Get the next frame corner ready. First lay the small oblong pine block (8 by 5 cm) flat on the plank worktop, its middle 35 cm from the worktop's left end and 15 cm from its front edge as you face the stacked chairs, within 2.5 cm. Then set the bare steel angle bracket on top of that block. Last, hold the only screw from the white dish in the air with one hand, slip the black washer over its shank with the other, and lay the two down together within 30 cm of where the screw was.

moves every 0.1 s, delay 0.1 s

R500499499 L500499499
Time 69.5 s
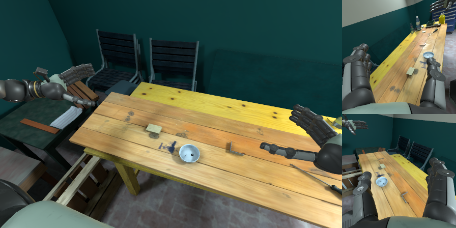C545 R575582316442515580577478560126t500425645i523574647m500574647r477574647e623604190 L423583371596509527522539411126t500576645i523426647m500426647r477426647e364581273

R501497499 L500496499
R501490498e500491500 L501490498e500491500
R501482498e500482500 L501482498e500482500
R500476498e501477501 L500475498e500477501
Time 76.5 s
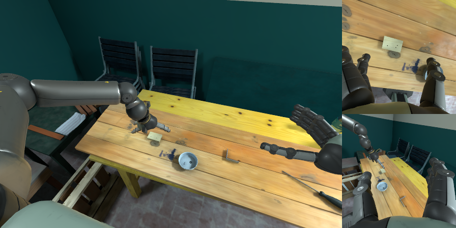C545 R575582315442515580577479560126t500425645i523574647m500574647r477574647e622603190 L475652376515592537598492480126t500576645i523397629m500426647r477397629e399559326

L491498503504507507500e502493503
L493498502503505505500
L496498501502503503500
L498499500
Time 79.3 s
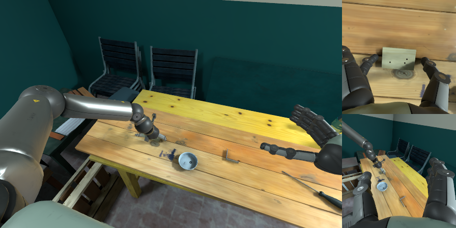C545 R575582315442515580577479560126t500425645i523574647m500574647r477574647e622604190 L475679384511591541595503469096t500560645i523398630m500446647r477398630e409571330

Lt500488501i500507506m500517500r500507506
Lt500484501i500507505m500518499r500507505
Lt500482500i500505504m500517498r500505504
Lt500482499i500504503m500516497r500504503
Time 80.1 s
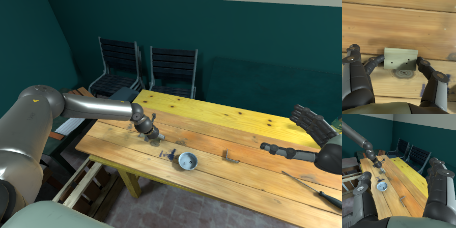C545 R575582315442515580577479560126t500425645i523574647m500574647r477574647e622604190 L475677384511591541595503469070t500548645i523411640m500460647r477411640e409569330

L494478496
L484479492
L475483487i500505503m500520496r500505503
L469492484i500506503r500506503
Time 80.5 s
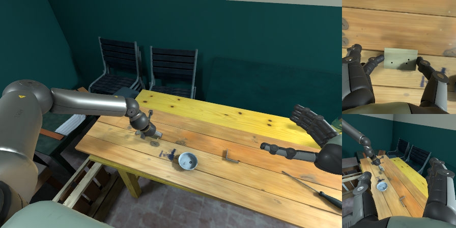C545 R575582315442515580577479560126t500425645i523574647m500574647r477574647e622604190 L470670382510590541595503469070t500548645i523415642m500460647r477415642e404566329

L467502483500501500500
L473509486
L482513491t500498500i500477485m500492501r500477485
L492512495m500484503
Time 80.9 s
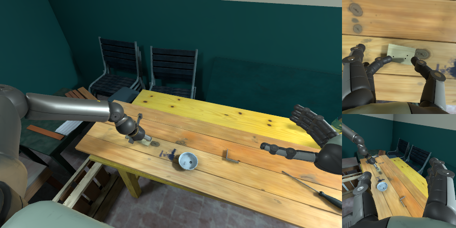C545 R575582315442515580577478560126t500425645i523574647m500574647r477574647e623604190 L459671376511590541595503468041t500536644i523420644m500478643r477420644e393564322

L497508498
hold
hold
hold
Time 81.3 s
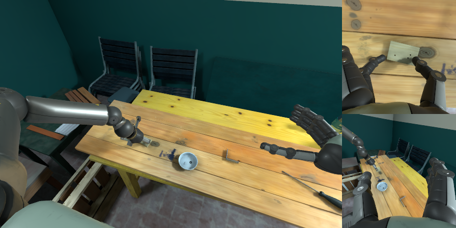C545 R575582315442515580577479560126t500425645i523574647m500574647r477574647e622604190 L457674375511591541595503468061t500540645i523398629m500461646r477398629e391566321

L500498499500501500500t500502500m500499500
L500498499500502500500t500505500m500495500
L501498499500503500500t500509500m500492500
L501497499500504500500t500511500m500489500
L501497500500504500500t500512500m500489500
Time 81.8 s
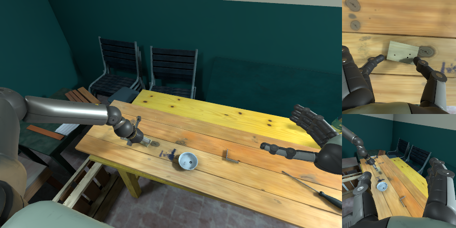C545 R575582315442515580577479560126t500425645i523574647m500574647r477574647e622604190 L457674375512591540593503465072t500545645i523398629m500456646r477398629e391565320

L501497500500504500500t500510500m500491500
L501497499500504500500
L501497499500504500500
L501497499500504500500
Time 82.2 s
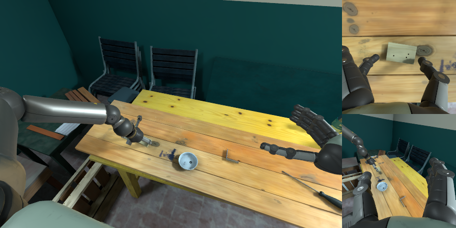C545 R575582315442515580577479560126t500425645i523574647m500574647r477574647e622604190 L458673375514591540591503459092t500556645i523398629m500446647r477398629e390565320

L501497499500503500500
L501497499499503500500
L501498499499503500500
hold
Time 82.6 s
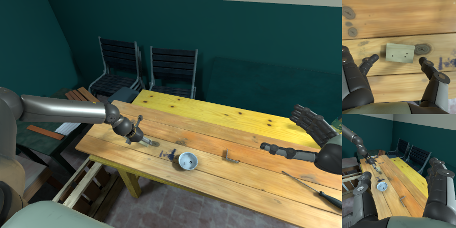C545 R575582315442515580577479560126t500425645i523574647m500574647r477574647e622604190 L458672375516591538589503455093t500557645i523398629m500445647r477398629e390564320

L500499499
hold
hold
L500502500
L501504501
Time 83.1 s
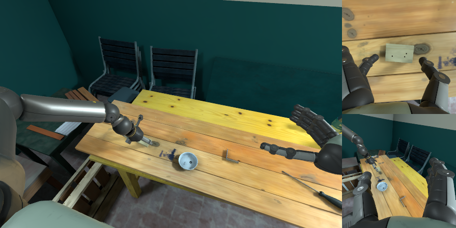C545 R575582315442515580577479560126t500425645i523574647m500574647r477574647e623604190 L459672375517591538589503454094t500557645i523398629m500445647r477398629e390564320

L502508502
L503510503501501500500
L502511504
L502509503
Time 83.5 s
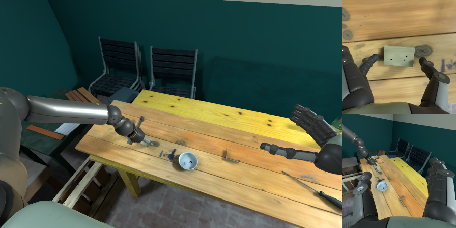C545 R575582315442516580577479560126t500425645i523574647m500574647r477574647e622604190 L460677377517591538588504453094t500557645i523398629m500445647r477398629e393566321

L502507502
L501504501
hold
hold
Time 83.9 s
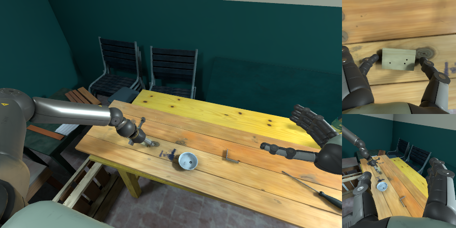C545 R575582315442515580577478560126t500425645i523574647m500574647r477574647e622604190 L460679378517591538588503453094t500557645i523398629m500445647r477398629e394567322

hold
Lt500494500m500504500
Lt500490500m500507500
Lt500487500m500510500
Lm500511500
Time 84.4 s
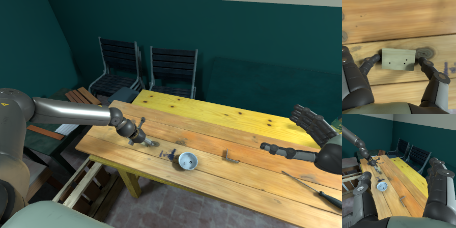C545 R575582315442515580577479560126t500425645i523574647m500574647r477574647e622604190 L461679378518591538588503453082t500552645i523398629m500451647r477398629e394567322

Lt500492500m500505500
Lt500494500m500505500
Lt500503500m500504500
Lt500498500i500503502m500512499r500503502
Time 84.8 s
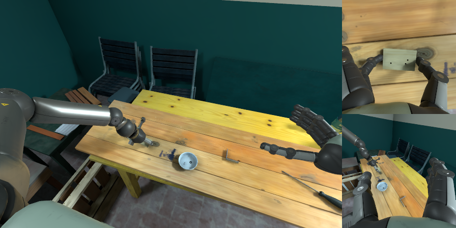C545 R575582315442515580577479560126t500425645i523574647m500574647r477574647e622604190 L461679378518591538588503453074t500547645i523398629m500456647r477398629e394567322

Lt500492500i500506505m500519497r500506505
Lt500489500i500506505m500520497r500506505
L499499499t500484499i500506505m500522497r500506505
L499496498i500506505r500506505
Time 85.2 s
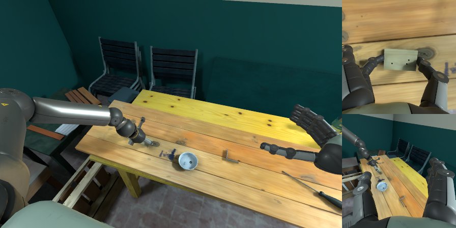C545 R575582315442515580577479560126t500425645i523574647m500574647r477574647e622604190 L460679378517591538588503453071t500549645i523404634m500460646r477404634e394567322

L498493498i500507505r500507505
L496490497500500500500i500507505r500507505
L494490495
L494492494i500505503r500505503
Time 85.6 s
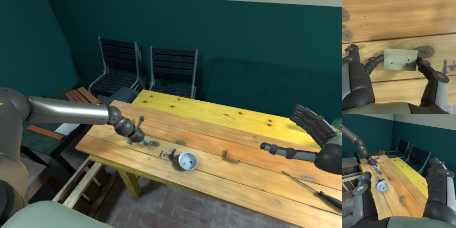C545 R575582315442515580577479560126t500425645i523574647m500574647r477574647e622604190 L459675377517591538588503453070t500548645i523411640m500460646r477411640e391566320

L494496495
L495499496
L497501498i500502501r500502501
hold
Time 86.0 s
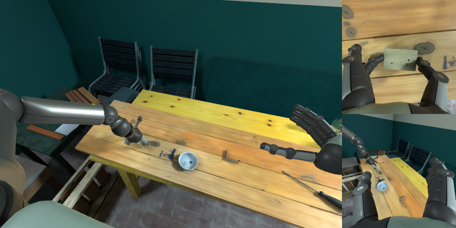C545 R575582315442515580577479560126t500425645i523574647m500574647r477574647e623604190 L457675376517591538588503453070t500548645i523415642m500460646r477415642e389565319

L499499499i500502501r500502501
hold
Li500502501r500502501
L500500499
L500502499
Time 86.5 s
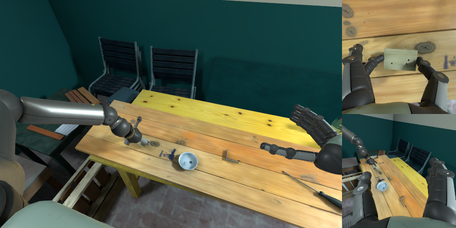C545 R575582315442515580577479560126t500425645i523574647m500574647r477574647e623604190 L457675376517591538588503453070t500548645i523417643m500460646r477417643e389565319

L499505500i500502501r500502501
L499508500
L499508500
L499505499
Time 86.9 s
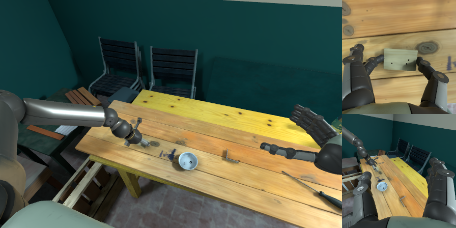C545 R575582315442516580577479560126t500425645i523574647m500574647r477574647e623604190 L456678376517591538588503453070t500548645i523419644m500460646r477419644e390567319

L500503499t500492500m500511499
L500501499t500500501i500499500m500501500r500499500
Lt500501500m500499500r500499500
Lt500501500r500501500
Lt500501500i500501500r500501500
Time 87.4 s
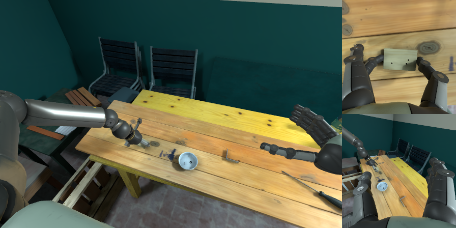C545 R575582315442515580577479560126t500425645i523574647m500574647r477574647e622604190 L456679376517591538588503453073t500549645i523418644m500458647r477417644e390567320

Lt500502500m500499500
Lt500506500i500499499m500495500r500499500
Lt500510500i500489493m500488500r500494497
Lt500513500i500484490r500486490
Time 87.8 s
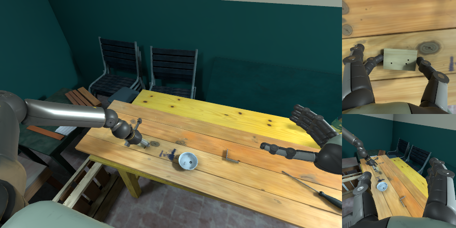C545 R575582315442515580577479560126t500425645i523574647m500574647r477574647e623604190 L456679376517591538588503453076t500550645i523419644m500456647r477417643e390567320

Lt500512499i500484489m500493500r500483488
Lt500509499i500489492
Lr500492494
L500497498t500503499i500496496r500497497
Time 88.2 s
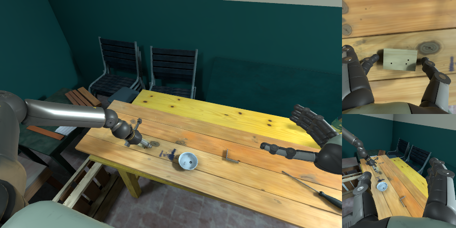C545 R575582315442515580577479560126t500425645i523574647m500574647r477574647e623604190 L456679376517591538588503453098t500562645i523402633m500446647r477401632e390567319

L500491497t500501500i500497497
L503483496t500491501m500503500r500499499
L508476494t500486501m500506500
L519476492500499500500t500485501m500510500
